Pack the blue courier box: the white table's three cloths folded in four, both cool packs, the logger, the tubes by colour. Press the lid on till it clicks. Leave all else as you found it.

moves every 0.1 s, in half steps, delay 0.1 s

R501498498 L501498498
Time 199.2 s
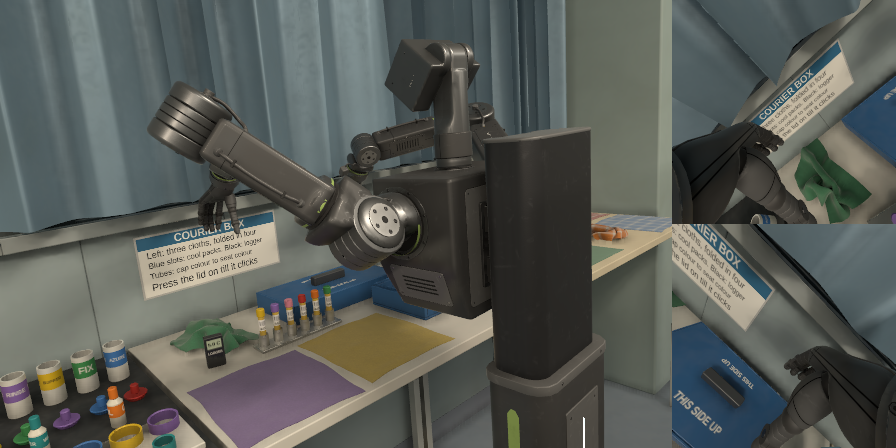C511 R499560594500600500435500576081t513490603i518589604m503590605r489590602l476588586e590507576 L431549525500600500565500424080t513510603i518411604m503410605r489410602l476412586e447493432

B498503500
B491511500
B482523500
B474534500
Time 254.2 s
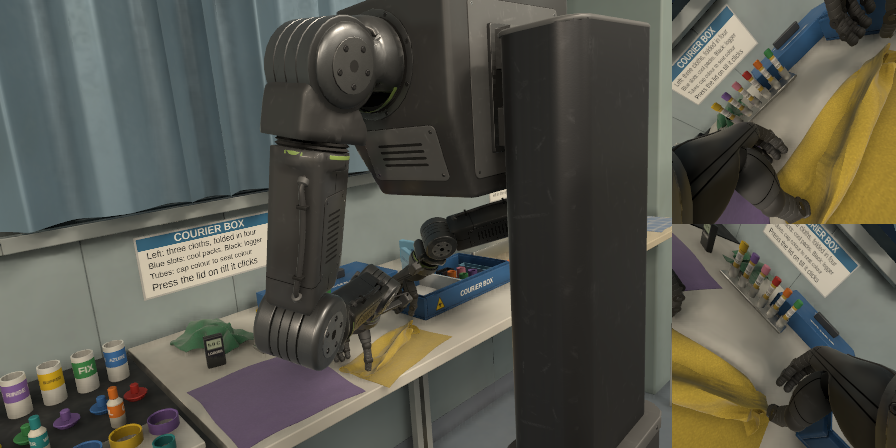C511 R528607520500600500431500573024t513522604i518558606m504558605r489558602l476560592e615540492 L497617483500600500560501420059t512498604i518426605m503426605r490425602l476424591e482559395

L505506490i500497500m500497500r500497500l500498499
L505506490t501504500i500497500m500497500r500497500l501498499
L505506490t501504500r500497500
L503506489t501505500i500497500m500497500r500497500l500497499
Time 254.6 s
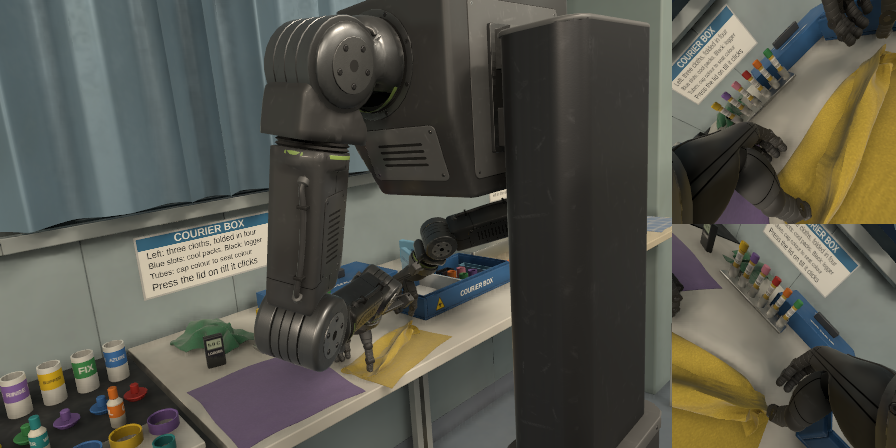C511 R528607520500600500431500573024t513522604i518558606m504558605r489558602l476560592e615540492 L498617482500600500560500420066t512501604i518423605m503423605r490422602l477421590e482560395

L503506489
Ll500499500
Lt501501500
hold
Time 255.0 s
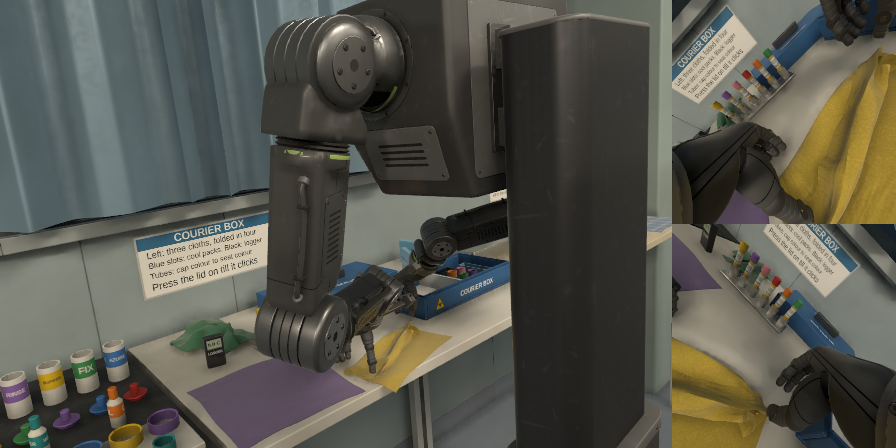C511 R528607520500600500431500573024t513522604i518558606m504558605r489558602l476560592e615540492 L498617482500600500560500420070t513503604i518421605m503421605r489420602l477419589e482560394

Lt501500500
hold
Lt501499500
hold
Lt501498501
L499506496
L496506501t501498501
L492504507t501498501
L486504515t501497501
L481502520502500501500t501495501
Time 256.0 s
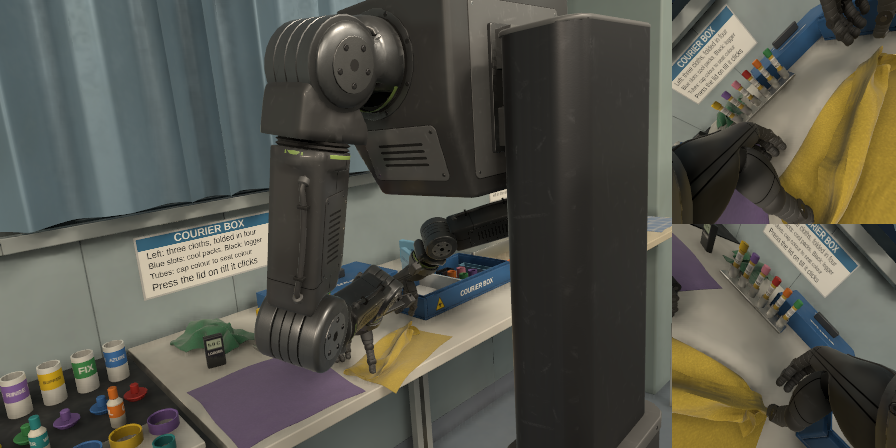C511 R528607520500600501431500573024t513522604i518558606m504558605r489558602l476560592e615540492 L498617482500600500560500420072t513505604i518421605m503421605r489420602l477419590e482560395

L477502528t501493501
L474502531t501492501
L473502533t501492501
L471500534t501492500
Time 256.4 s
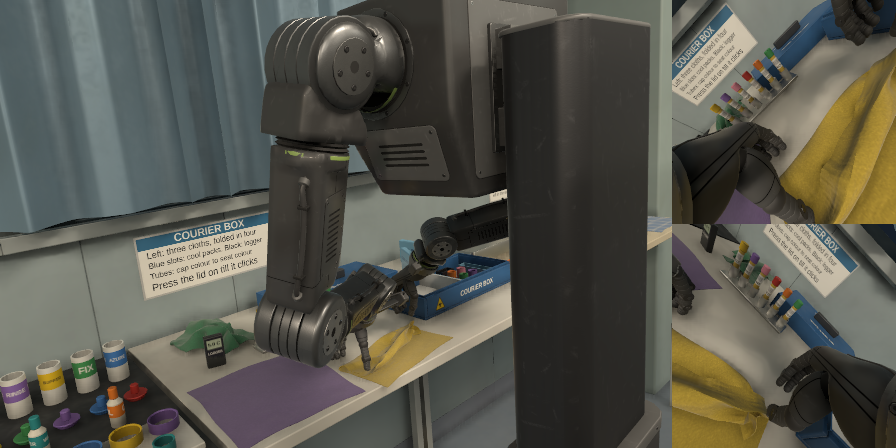C511 R528607520500600501431500573024t513522604i518558606m504558605r489558602l476560592e615540492 L495617487500600500560500420070t513503604i518421605m503421605r489420602l477419590e481559398

L471500534
L473502533t500494500
L476502530
L478502525
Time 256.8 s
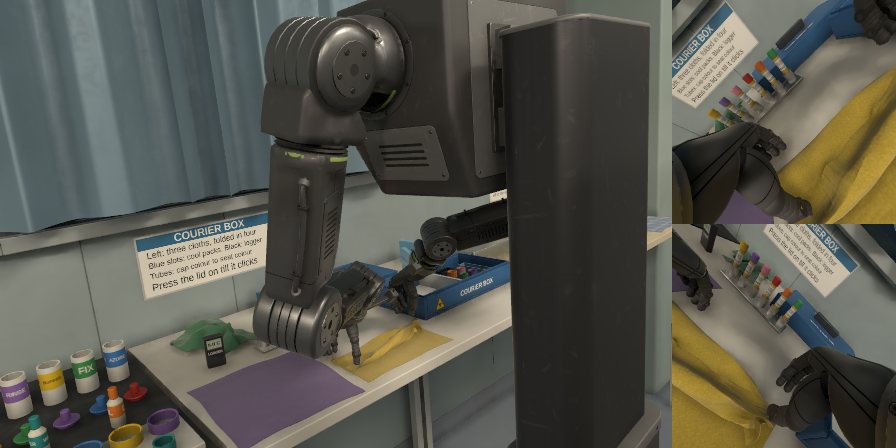C511 R528607520500600500431500573024t513522604i518558606m504558605r489558602l476560592e615540492 L491617492500600500560501420066t513499604i518421605m503421605r489420602l477419590e480558403

L483500520t500497501
L487500512
L492502507t500498501
hold
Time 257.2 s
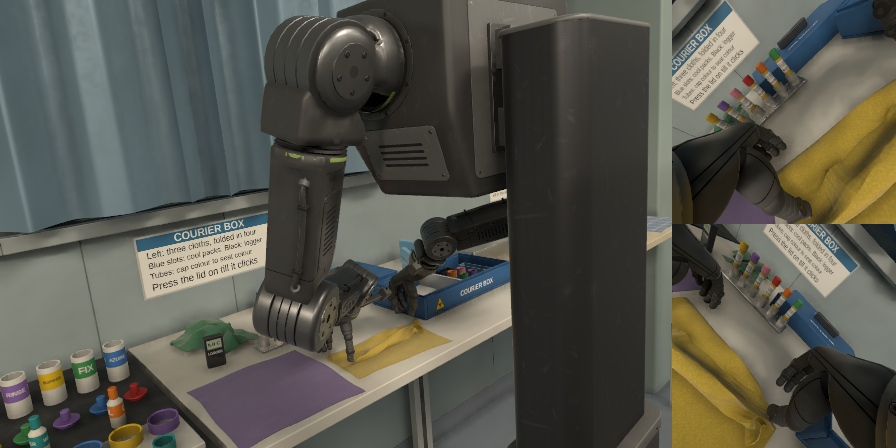C511 R528607520500600501431500573024t513522604i518558606m504558605r489558602l476560592e615540492 L488616495500600501560501420066t513500605i518421605m503421605r489420602l477419590e480557405

hold
hold
R501498496t500498500i500501499l500501500 L498496499t500498500i500501500r500501500l500501500
R503498495t500496500i500503499m500502500r500503500l500503500 L498488499t500497500i500503500m500503500r500502500l500502501
R506496492498500501500m500503500 L498476499500502500500t500495500m500502500r500506500l500505502
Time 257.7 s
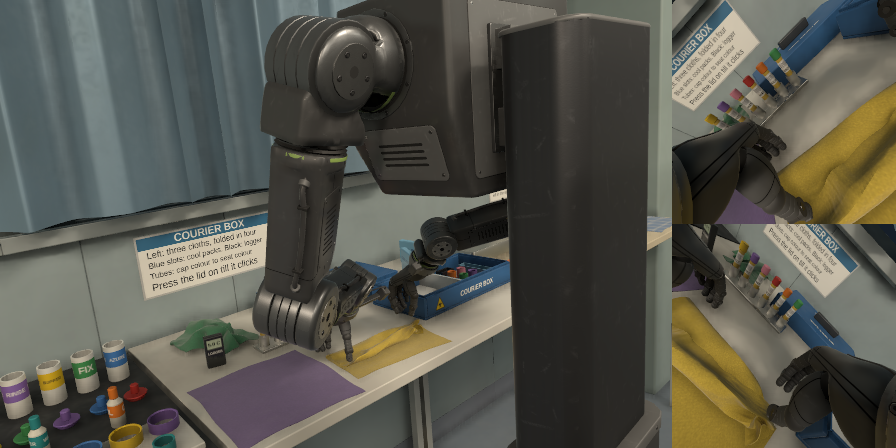C511 R528607520500600500431500572025t513520604i518558605m504558605r489559602l476561592e616540492 L488616496500600501560501420067t513500605i518421605m503421605r489420602l477420590e480557405

R510496486t500497500i500503500m500503500r500503500l500503500 L499466498t500486501i499508501m500505500r500506500l500505502
R512496484i500502500m500502500r500502500 L499464498t500499500i500501500m500501500r500503500l500502501
R513498481500498500500t500497500i500503500m500503500r500503500l501503500 L501470498500504500500t500491500i500506500m500504500r500504500l500504500
R513498481 L505476494t500503499i500500499m500502500r500501500l500501500
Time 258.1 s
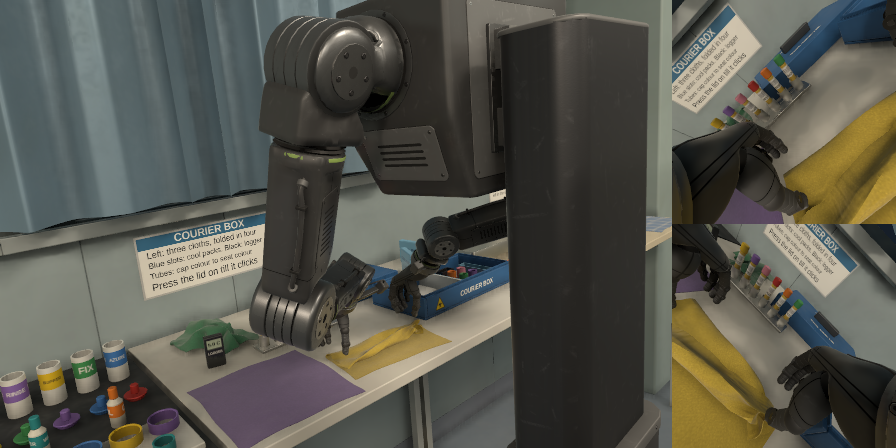C511 R529606518500600500431500572032t513517604i518562605m504562605r489562602l476564592e617539491 L488612496500600500559501419055t513493605i518426606m503424605r490426602l477425592e479557405

R513498481t500497500i500503500m500503500r500502500l500502500 L508480493500504500500t500497500i500502500m500502500r500503500l500502500
R513498481 L514486490t501484497i500509499m500507499
R513498481t500498500m500502500r500502500l500502500 L519486486500504500500t500498500i500504500m500505500r500504500l500504500
R514500483 L524488482t499500500m500501500
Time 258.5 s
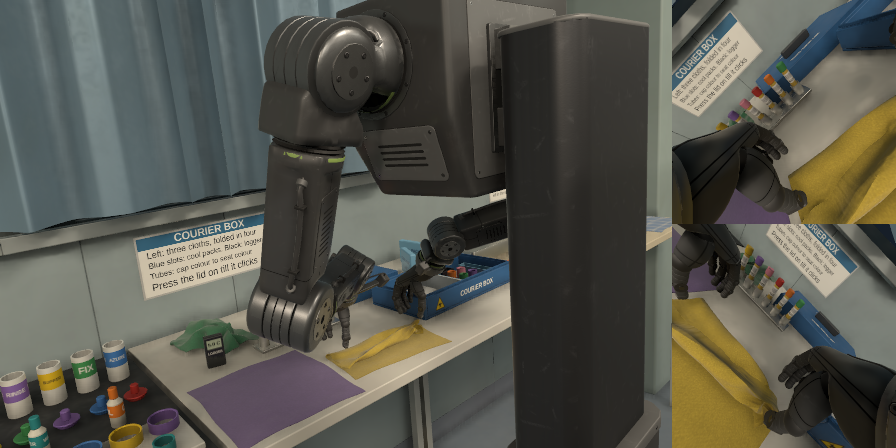C511 R532606516500600500431500572038t512514604i518565605m504565605r489565602l477566592e620538490 L489609495500600500558500418038t513483604i518433605m503430605r490429602l477428592e478557404

R513500481i500501500m500501500r500502500 L528490481500504500500i500501500m500502500
R511500482t500499500 L533492477t500498500i500502500m500501500r500503500l500502500
R511500482i500501500m500501500l500501500 L539494476500504500500t501490499i500505500m500503500r500504500l500504500
R511500482 L540494475t500499500i500502500m500504500r500504500e510506486
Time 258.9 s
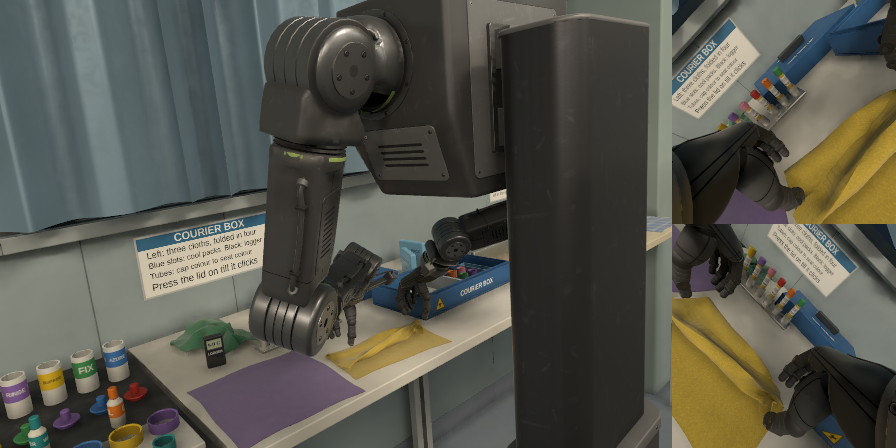C511 R533606513500600500431500572040t512513604i518566605m504566605r489567602l477568592e621537489 L493607492500600500556501417039t513485605i518435605m503432605r490433602l477432592e480558401

R510500484 L542496473t500495499i500503500m500502500r500503500l500503500e510504486
R509500487 L537498476500502500500t501489497i500507499m500504499
R505500490 L528498481t500502500i500501500m500503500
L517498487
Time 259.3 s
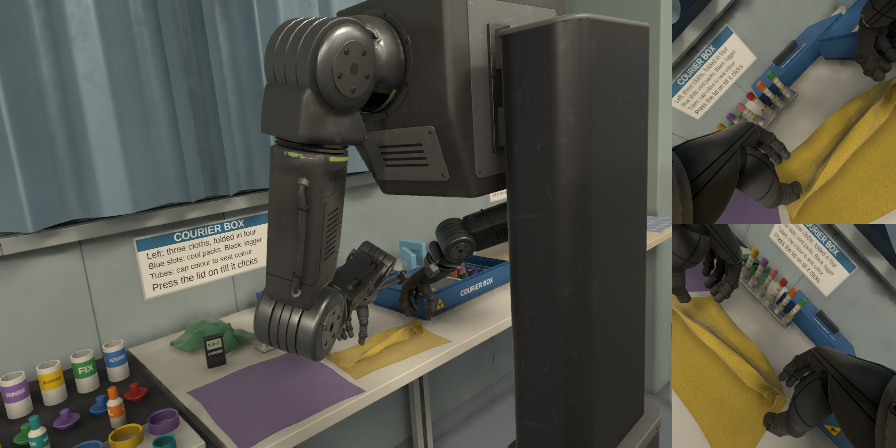C511 R535606511500600500431500572041t512513604i518566605m504567605r489567602l477569592e623537488 L499607489499600500555501416024t513475603i518441605m503436604r490437602l477435592e482559399

R500500494
hold
hold
Lt500501500
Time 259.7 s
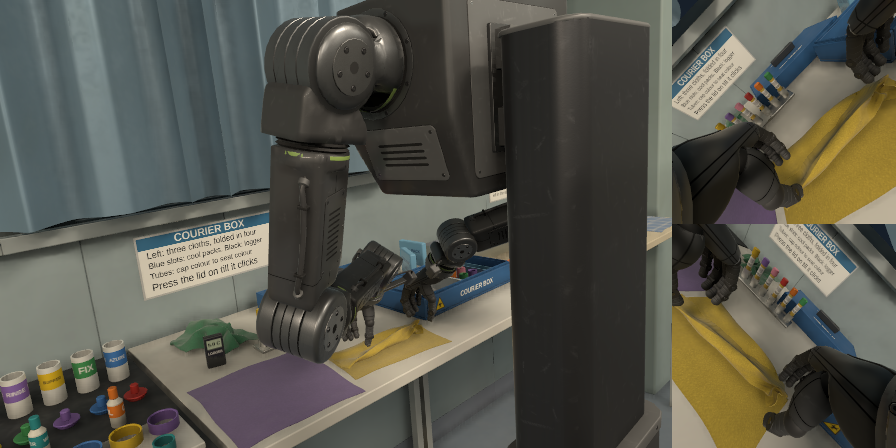C511 R535607511500600500431500572041t512513604i518566605m504567605r489567602l477569592e623537487 L501607488499600500555500416033t513484604i518438605m503438605r490437602l477435592e482559399

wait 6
R503498491500502500500 L502500493502504499500
R506500486500506500500t500501500r500499500l500499500 L502502487502508499500t500499500i500501500m500501500r500502500l500501500
R512504478500510500500i500499500m500499500e505504484 L504506478500512500500t500495500i500502500
R517510472502514499500m500498500r500498500e508508477 L504510472500514500500t500499500i500501500m500501500l500502500
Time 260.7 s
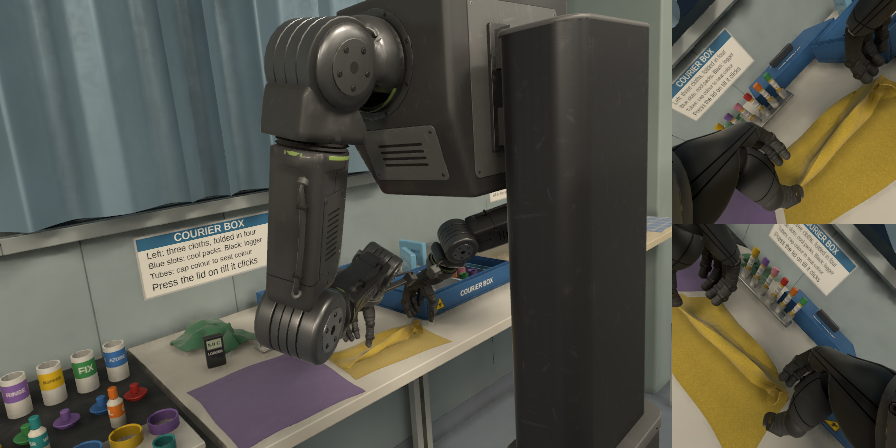C511 R536607509500600499432500574040t512513604i518566605m504567605r489566602l477568592e623537486 L501607487500600501552501415031t513482604i518439605m503438605r490438602l477436592e481559397

R518516469502514499500t501505500i500498500m500499500l500499500e508510470 L506514471500516500500t500496500i500502500m500501500
R518518469502514499500t500501500m500498500 L506518471502516499500t501490498i500506499m500503499r500501500
R515522474t500505500i500497500l500499500 L505522475500512500500t500499500i500501500m500500501
R511524480500506500500t500499500i500499500r500499500 L505524482t500503501m500501501l500501500
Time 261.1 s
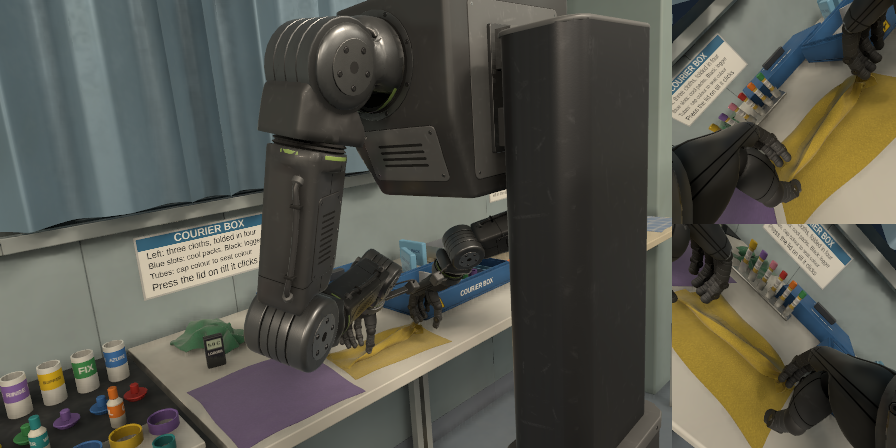C511 R539609505500600500438500578035t513516604i518564605m504564605r489565602l477567592e624539481 L502610483500600501545501411021t513476603i518443605m503440605r490439602l477437592e479559394

R508528485500504500500 L503528489500504500500
R505530490 L504528493
R503528495 L503526495t500501500
R501522496 L503520497
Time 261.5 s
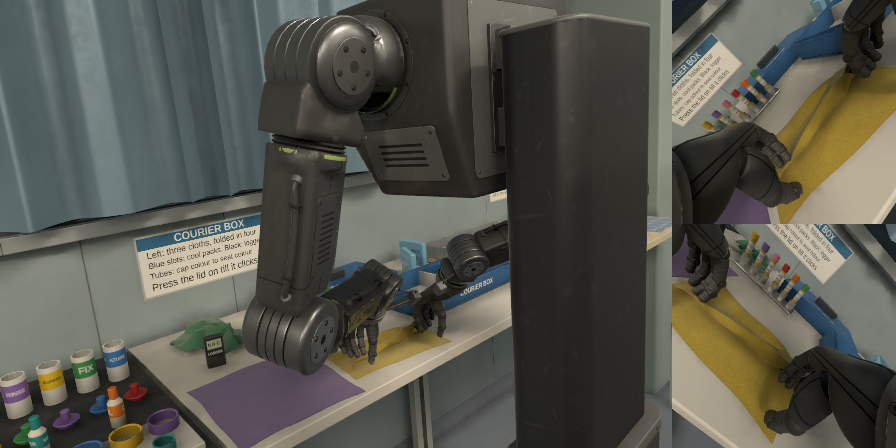C511 R540614504500600500439500579036t513515604i518563605m504564605r489564602l477567592e624541479 L503614481500600501543501410027t513481605i518441605m503441606r490439602l477438592e479559393

L501514498
R501506498
hold
hold
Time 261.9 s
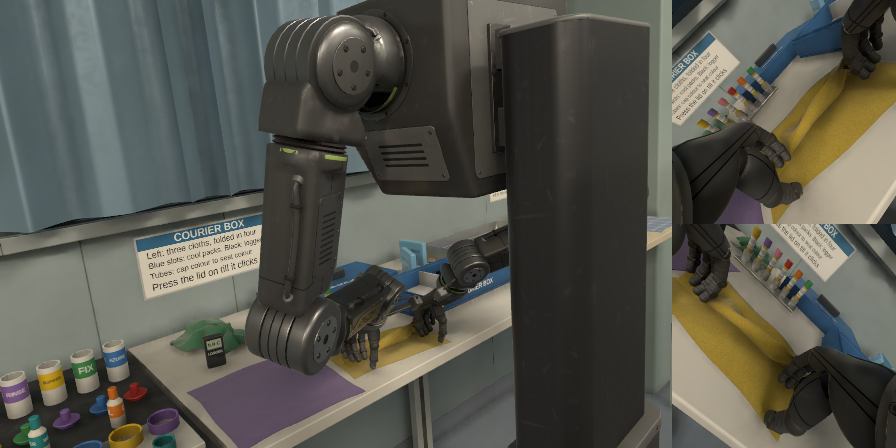C511 R540616503500600500439500579036t513515604i518563605m504564605r489564602l477567592e623541478 L503616481500600501543501410027t513481605i518441605m503441606r490439602l477438592e480559393

hold
Li500499501
R499502498 L499502498
R499504498 L499504498
R499506498 L499506498i500499500
R499506498
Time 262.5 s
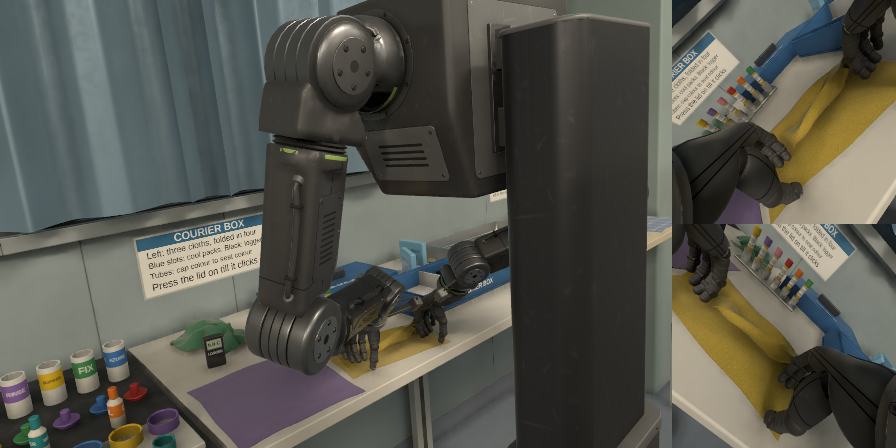C511 R540617503500600500439500579036t513515604i518563605m504564605r489564602l477567592e623541478 L503617481500600501543501410028t513481605i518440606m503441606r490439602l477438592e480559393

R499508498 L499504498i500500499
R499508498 Lm500499500
L499504498
Rt500500501 L499506498m500499500
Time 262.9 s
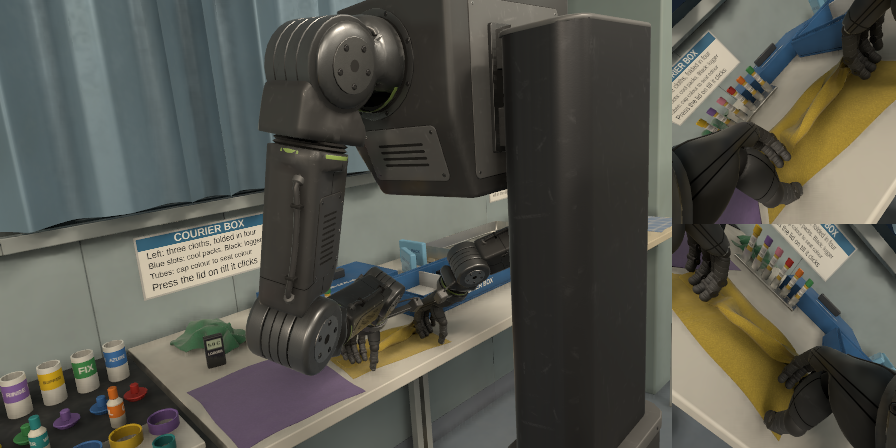C511 R540617503500600500439500579036t512515604i518563605m504564605r489564602l477567592e623542478 L503617481500600501543501410028t513481605i518440605m503441605r490439602l477438592e480559393

R499506498i500501501
R499504498
L499504498i500500501
Rt501500500
hold
Lm500499501
Ri500502500
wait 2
L499506498500500500500
hold
Rt502500500 L499506498502500501500
L499504498
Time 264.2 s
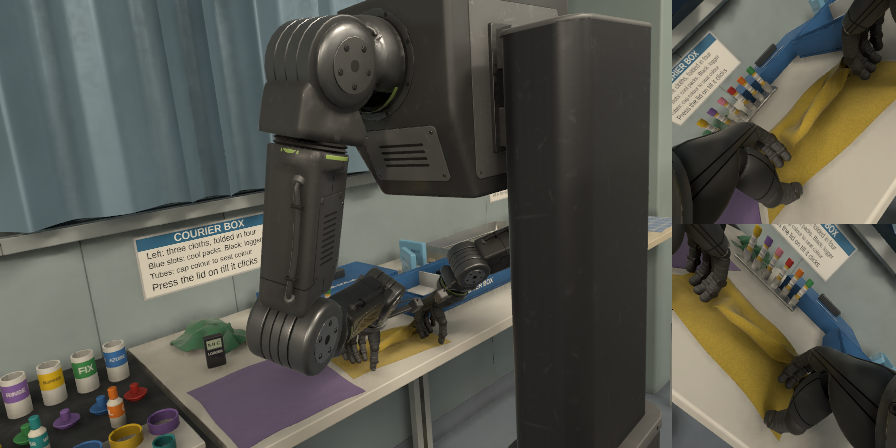C511 R540617503500600500439500579036t512515604i518563605m504564605r489564602l477567592e623542478 L503617481499600502544502410028t513481605i518440606m503440605r490439602l477438592e480559393

Ri500502500
L499506498
Li500500499
Rm499500501
Lt500501500
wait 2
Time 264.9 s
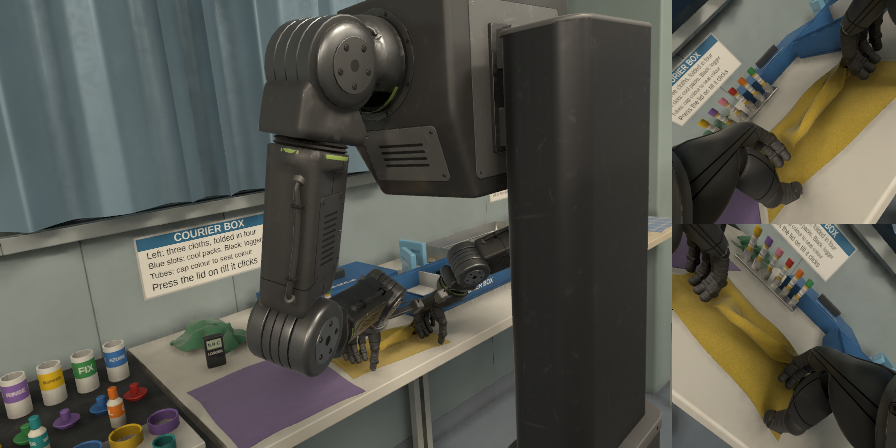C511 R540617503500600500439500579036t513515604i518565605m503563605r489564602l477567592e623542478 L503617481499600503543503410028t513481604i518440605m503440605r490439602l477438592e480559392

Rt500503500i500499500m500499500r500496500l500496500 Lt500499500i500499500r500503500l500503500
R500506500t500510498i500495499m501497499r500494500l500493500 L498504501t500493499i500502500m500502500r500505500l500505500
R498506501t501517497i500491499m501495499 Lt501486497i500506499m500504499
R497504503t501517496i500491498m500495499r500497500 L497504503t501483495i500508498m500505498r500503500
R497504503t501512497i500492499m500495500r500497500l500497500 Lt501487496i500507499m500505499r500503500l500502500
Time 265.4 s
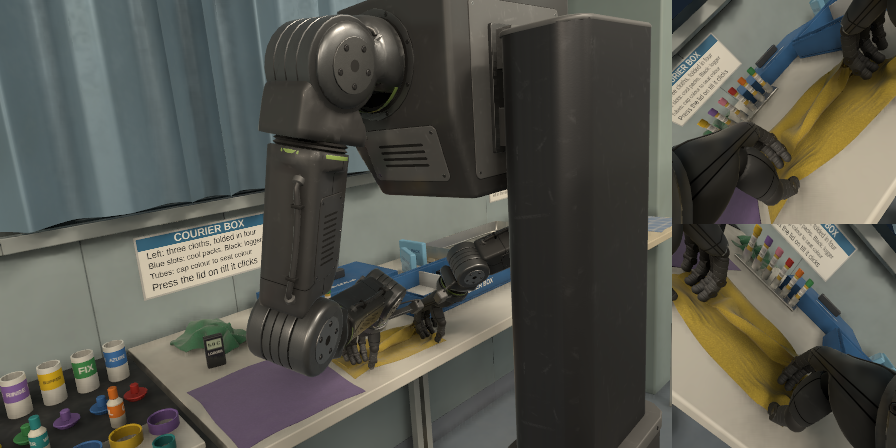C511 R540617504500600500439500579016t513529602i518557604m504559604r489558602l477560592e623542478 L503617482499600503543503410011t513468602i518445604m503444604r490444602l476443592e480559392

R496504501t501507498i500493499m500495500r500496500l500496500 L499502502i500505499r500503500l500503500
R496504501t500505499i500495499m500496500r500496500l500496500 L499504502t500496499i500504499m500503500
Ri500496500m500497500r500496500l500496500 Li500504499m500503500r500502500l501503500
R496504501t500503500i500496500m500497500r500496500l500496500 L499504502t500497500r500502500
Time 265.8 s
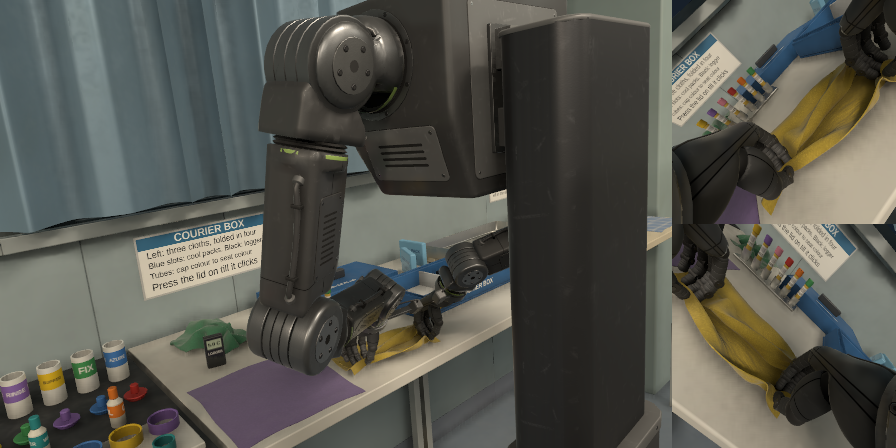C511 R539617505500600500439500579003t514536600i518551603m504553603r489554602l477555592e622542478 L503617482499600503543503410001t514462600i518449603m503448603r490448602l477446592e480559393

R496504501t500501500i500497500 L498504501r500502500l500502500
R497504503t500503499i500496499m500498500r500497500l500497500 L497504503t500496499i499504500m500502500r500502500l500502500
Rt500502500i500498500 Lr500502500l500502500
R497506503t500505498i500496499m500498500r500498500 Lt500495498i500505499m500502500l500502500
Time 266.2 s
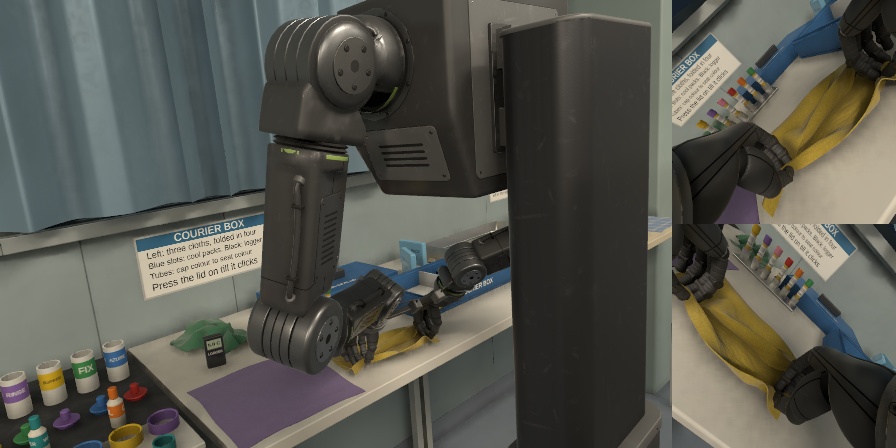C511 R539617505500600500439499579001t514536601i518549604m504551604r489550602l476551592e622542478 L503617483499600503543503410000t514462601i517450604m503450603r490451602l477449592e480559393

R497506503t500506498m500498500l500498500 L497506503i500505499m500502500r500502500l500502500
R495506504t500507498i500495499m500497500r500498500 Lt501494498
L497506503l500501500
R497506503t500508498l501499500 L495506504t501493497i500505498m500502500r500501500l500501500
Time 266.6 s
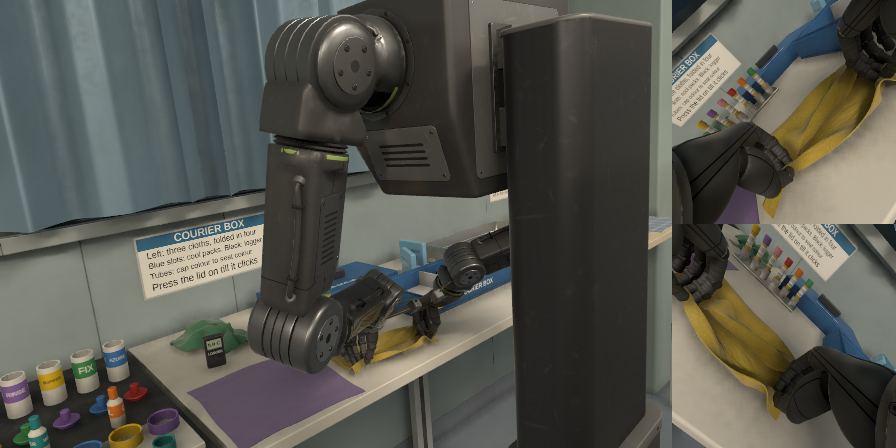C511 R538617505500600500439499579000t514536601i518548604m503549604r489548602l476550592e621543479 L502617483499600503543503410000t514462601i517451604m503452603r490453602l477451592e480559394

R497506505t500508497i499495498m500497499r500498500l501498500 L495506506l500501500
R495506506t500509497i499494498 L495504506
R495506506m500496499
R495506506 L495506506
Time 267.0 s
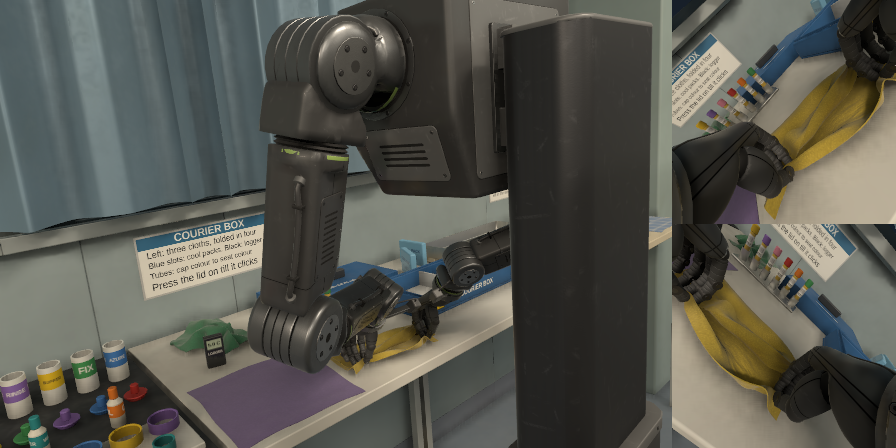C511 R538617506500600500439500579000t514537602i517549604m503549604r489546602l477548592e621543479 L502617484499600503543503410000t514462601i518451604m503453603r490453602l477452592e480559394

R495506506 Li499506499
Ri500493498r500499500l500499500 L497504503
L497504503500500500500r500501500l500501500
Rt500509496 Lt501492497i500506498m500501500
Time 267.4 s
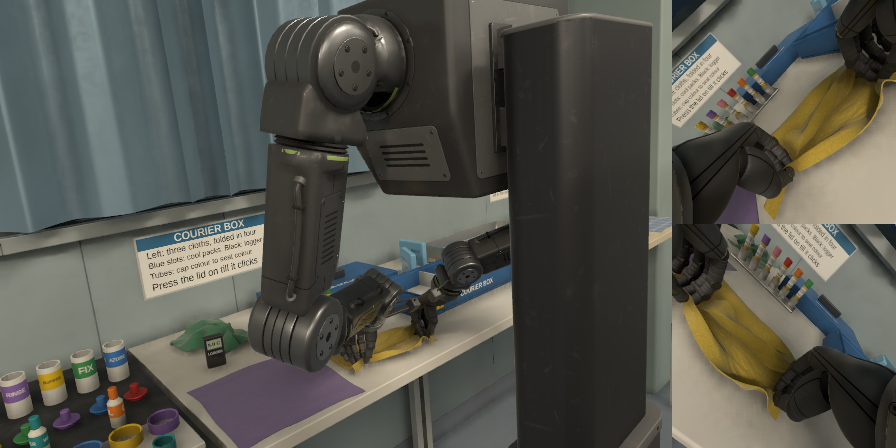C511 R537617507500600500439500579000t514536602i517548604m503549604r489545602l477547592e620543479 L502617484499600503543503410000t514463601i517452604m503453603r490454602l477452592e480559395

L496506501
Rm500496499 Lt501491497i500506498
Lm500502500
hold
Rt500510496 Li500507498r500501500l500501500
Ri500493498
R500504500 L498504501
R500500500502500499500r500499500l500499500 L498500501500500500500t500491496
R501494502502500501500m501496499 L498494501502500501500
R499486502505500503500t500511496 L496484501
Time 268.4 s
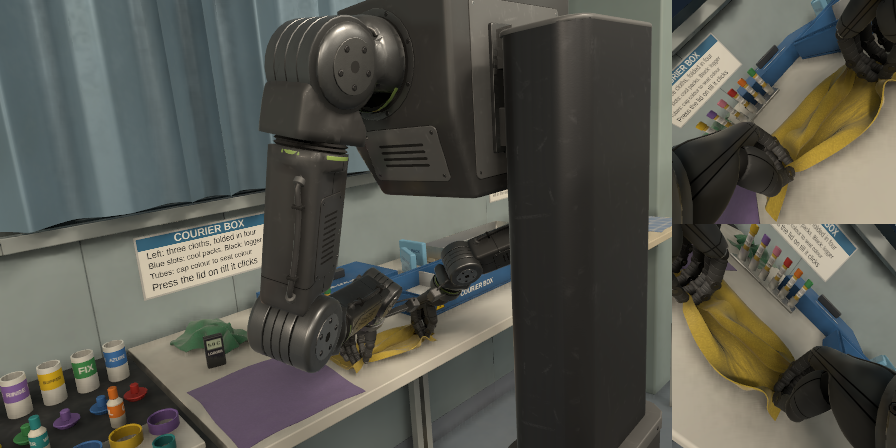C511 R537617507500600501439499579000t514536602i518548605m503548605r489544602l477546592e621543479 L502617484499600503543503410000t514462602i518451605m503454604r490455602l476454592e480559394

R499476502506498506500i499492497 L496474501505498503500i499508497
R496470501508498506500m500497499r500499500l500499500 L496468501507498502500t500490496m500502499l500501500
R497466503509496508500t501511496 L496466501507498504500
R495466504511496507500i500491497 L496466501507498504500r500501500
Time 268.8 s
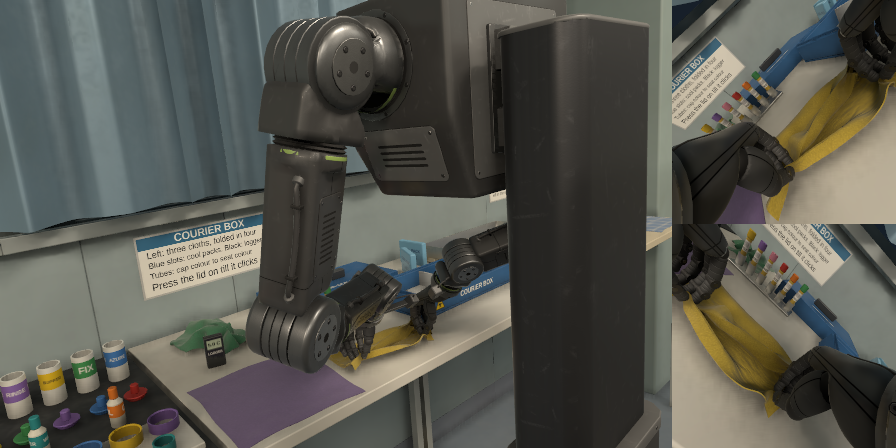C511 R537613508497600504438495579000t514537602i517548605m503546605r489544602l477545592e622542479 L501613485498600506544506410000t514462602i517451605m503454604r490455602l476454592e480559393

R492466507509496508500m500497499r500499500 L494466502507498504500
R490466509509496508500t501511495m500496498l500499500 L492468502510498505500
R489468512509496508500 L490468503510500505500
R490470514509496508500i499490497 L490470503510500505500
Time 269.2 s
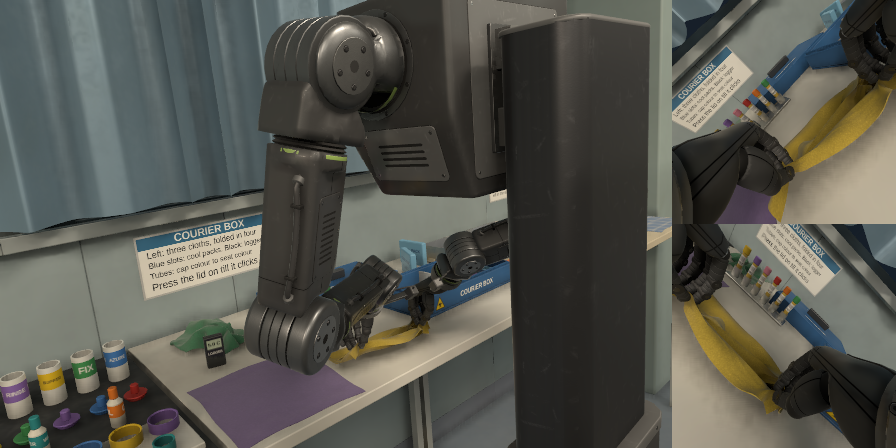C511 R535608509493599508437489577000t514538603i518549605m503545604r489543602l477544592e624540479 L500608486495599510545511411000t514462602i517451605m503454604r490456602l476454592e479559392

R491474511508496506500 L492474502509500503500
R492478509507496504500i499490496 L494480502507498504500
R494486506t501512495i499490496r500499500 L496486501
R497492503
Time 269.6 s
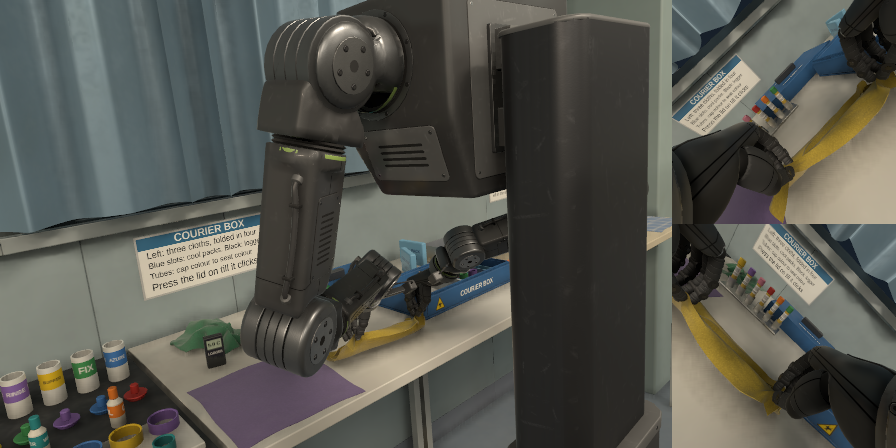C511 R534604511490599512436484575000t514537603i518548605m503545604r489542602l477544592e624539480 L499604487493599514544516412000t514462602i517451605m503454604r490456602l476454592e479559391

L498496499
hold
Rl500499500
hold
hold
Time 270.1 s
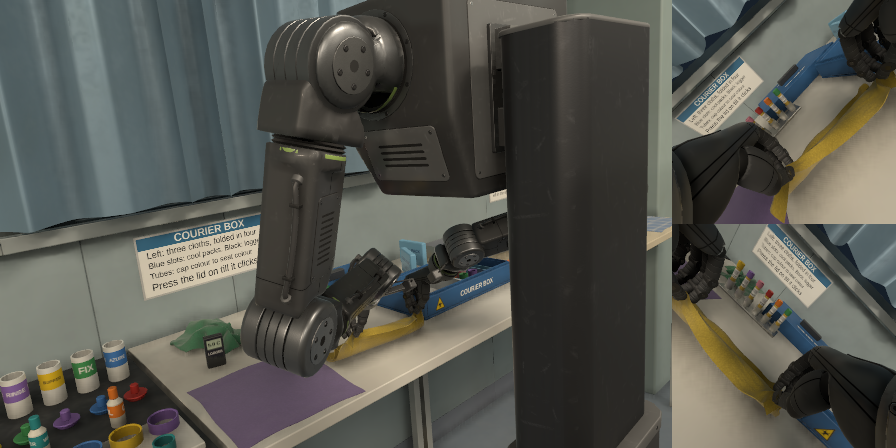C511 R534604512489599513436483575000t514538603i518548605m503545604r489542602l477543592e624539480 L498604487492599515545517412000t514462602i517451605m503454604r490456602l476454592e479559391

R499490498503500503500 L499490498502500501500
R498480501506500505500 L499480498507500502500e493498498
R495462504509498508500 L496464501510498505500e493498498
R492448509512498511500 L495450504514496506500e495498497
R491438511514496512500 L492438507517494507500e498500499
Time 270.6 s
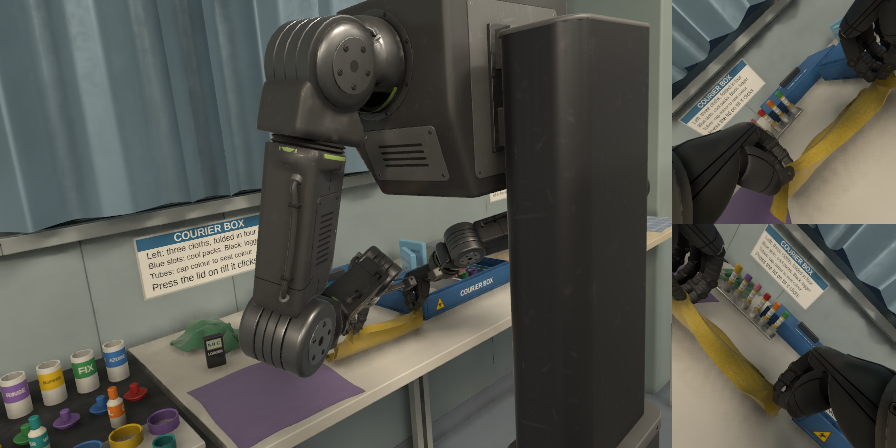C511 R533600513487598516436479574000t514538603i518548605m503545604r489542602l477543592e626538480 L498600487491598518545520413000t514462602i517451605m503454604r490456602l476454592e478559391

R488432514517498514500 L490432509519494509500e498500499
R486430517517498514500 L487430512518494511500e499500502
R485430519517498514500 L484430515518494511500e511502501
R482432522515496514500 L482434518517494509500e521504500
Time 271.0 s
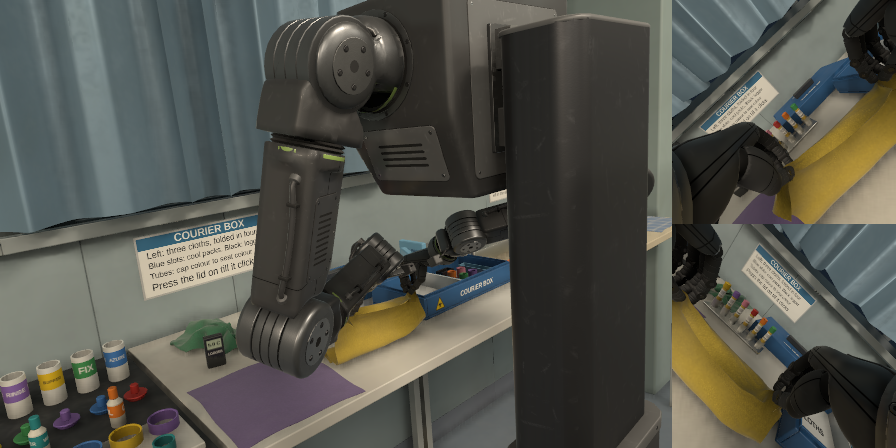C511 R531590515479595523437469571000t514538603i518548605m503545604r489542602l477543592e628536481 L496590490485595527546531417000t514462602i517451605m503454604r490456602l476454592e478559391

R480434523514496512500 L483436520517496509500e520504502
R478438525514498510500 L481438520515496508500
R478440525512498511500e497490524 L480440523513496509500
R475442528512498511500 L477442526513496509500
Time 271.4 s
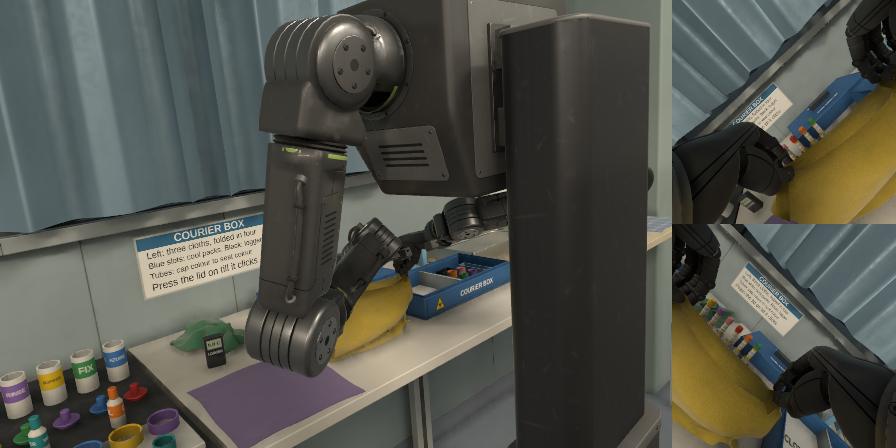C511 R528580520473592530438460567000t514537603i518548605m503545604r489542602l477543592e628534483 L494580493480592535546540421000t514462602i517451605m503454604r490456602l476454592e480559392

R474442531511498509500 L473444529513496509500
R471444534509498510500 L472444532512498507500
R469446537509498510500 L471446534512498507500
R468446539509498510500 L467448537512498507500
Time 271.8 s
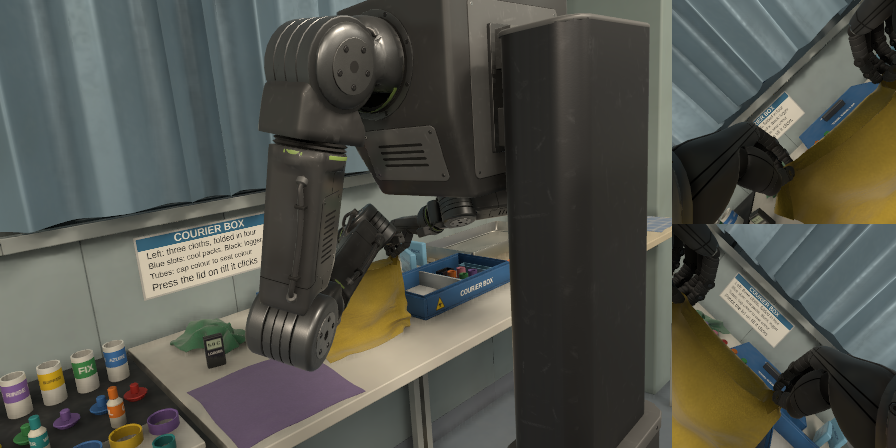C511 R524571525468588534439453564000t514538603i518549605m503545604r489542602l477543592e626534488 L489571498476589540546546424000t514462602i517451605m503454604r490456602l476454592e479559396

R466448540509498508500 L466450540511496507500
R463450543509498508500 L462452541510498505500e481488541
R461452543509498508500 L461452543508498506500e477486542
R460456546508498506500 L460456546507498504500e474484544
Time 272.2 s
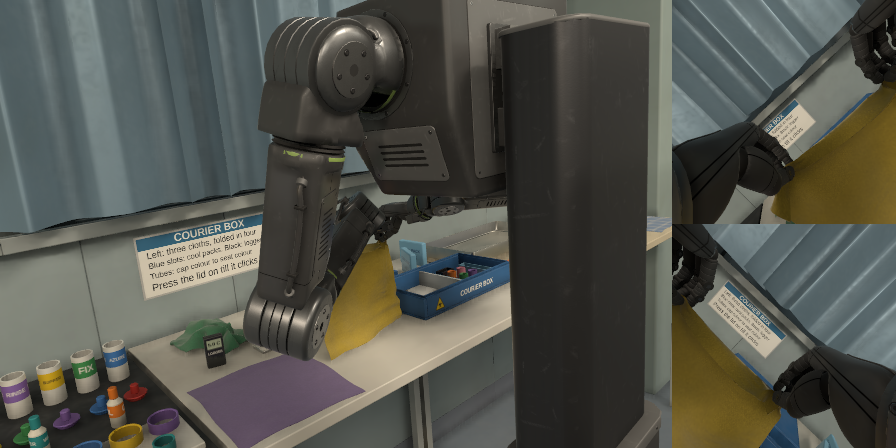C511 R518563532464585538441448561000t514538603i518549605m503545604r489542602l477543592e622534492 L484564505472585544545552428000t514462602i517451605m503454604r490456602l476454592e476557402

R461460543506498506500 L463460543507498504500e470480545
R467468537 L467468537e472480538
R475476527503498503500 L475476527
R486484515 L484484515502500501500
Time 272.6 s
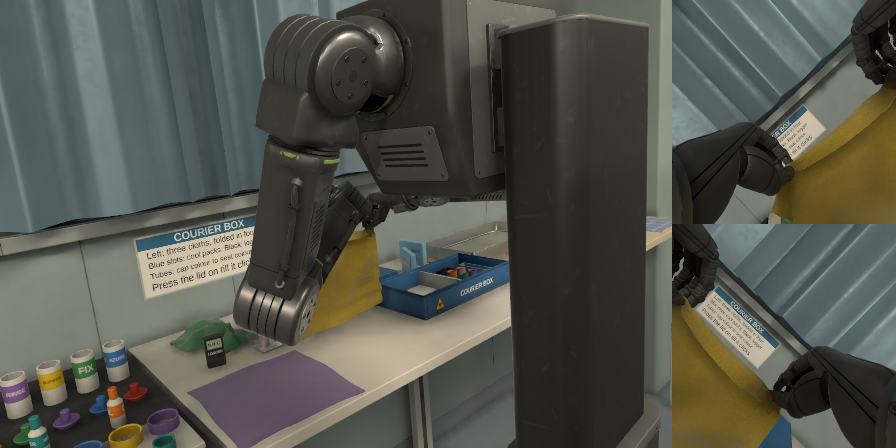C511 R512558539461583540442444559000t514538603i518549606m503545604r489542602l477543592e618534497 L478558512470583547545555430000t514462602i517451605m503454604r490456602l476454592e472554408

hold
hold
hold
hold
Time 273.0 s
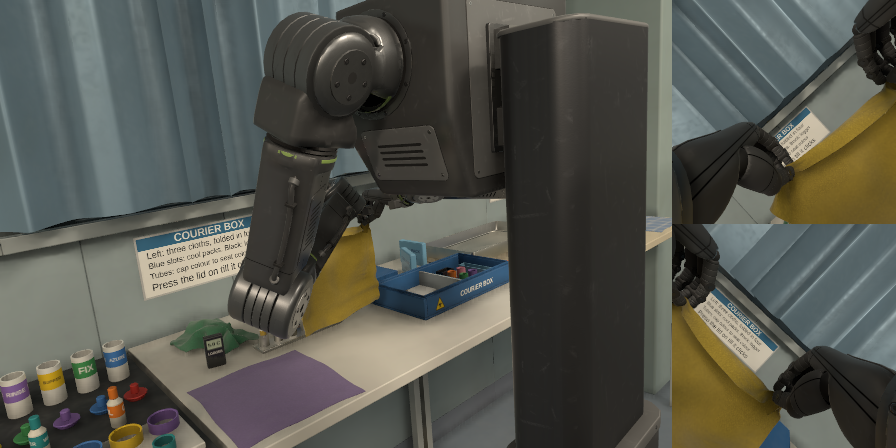C511 R511556541460583540442444559000t514538603i518549606m503545604r489542602l477543592e617534498 L477557514470583547545556430000t514462602i517451605m503454604r490456602l476454592e472554409

hold
hold
hold
hold
